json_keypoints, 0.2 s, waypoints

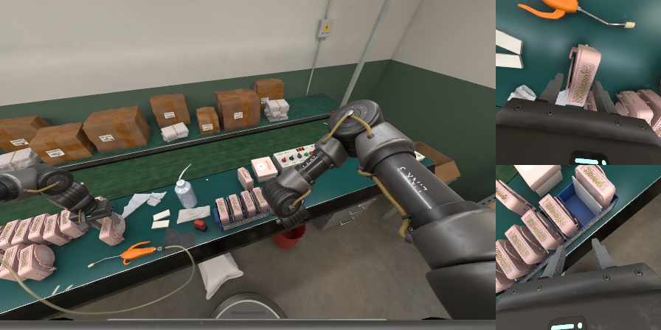R 471 -138 137, 54 -9 -84, -16 -99 0, 50. L 430 570 88, 0 0 -100, -33 94 0, 56. Base. Head 0 46. Camera 131 0 739, 70 0 -72, 0 -100 0
{"right": {"points": [406.6, -128.0, 237.9, 476.5, -103.6, 137.2, 465.4, -172.9, 137.2]}, "left": {"points": [430.8, 570.0, 207.5, 417.7, 605.7, 87.5, 443.2, 534.0, 87.5]}, "base": [0.0, 0.0, 0.000], "head": [-0.001, 0.800]}

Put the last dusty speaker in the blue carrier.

{"right": {"points": [406.5, -128.0, 237.8, 476.4, -103.7, 137.0, 465.3, -173.0, 137.0]}, "left": {"points": [430.2, 570.2, 204.4, 417.3, 606.0, 84.4, 442.8, 534.3, 84.4]}}
